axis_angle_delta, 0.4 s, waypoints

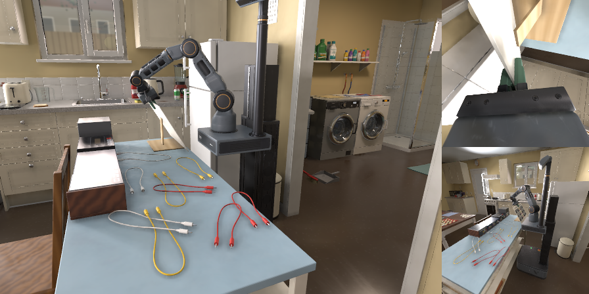R 390 -261 242, -49 -22 -85, 87 2 -50, 3. Base. Camera 658 1391 472, -37 -89 -28, -92 38 1

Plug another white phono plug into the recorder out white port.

rotation: -0.06 1.00 0.03 0.1; gripper: 2.9
base: 0.0 0.0 0.0
